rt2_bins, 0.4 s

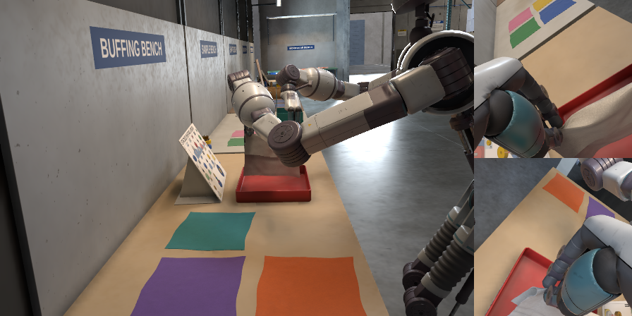R 573 -212 250, 0 0 -100, -23 97 0, 0, tips 21 51 152, 29 67 154, 6 66 153. L 759 -165 251, 0 0 -100, -23 97 0, 0, tips 22 -51 151, 29 -70 154, 6 -68 152. Base. Camera 208 1539 586, 33 -91 -24, -94 -33 -5

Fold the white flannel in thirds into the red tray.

0 129 124 108 128 128 128 255 128 128 128 128 128 128 128 128 128 129 124 108 128 128 128 255 128 128 128 128 128 128 128 128 128 128 128 128
